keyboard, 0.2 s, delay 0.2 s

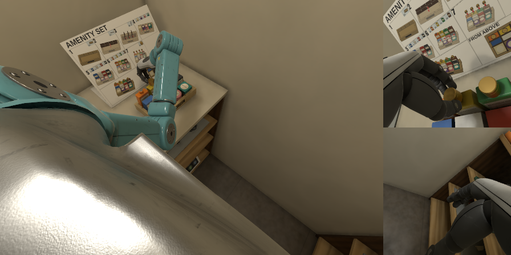R 313 738 -196, 0 100 0, 93 0 36, 96, tips 15 -12 123, 21 106 124, 4 106 125. L -173 496 545, -4 100 2, 94 5 -33, 18, tips 16 -30 124, 24 -63 125, 7 -63 125. Base. Head 40 58. Camera 1473, 0 85 53, 100 0 0

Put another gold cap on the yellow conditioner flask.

L> a1 f1 e23 x15
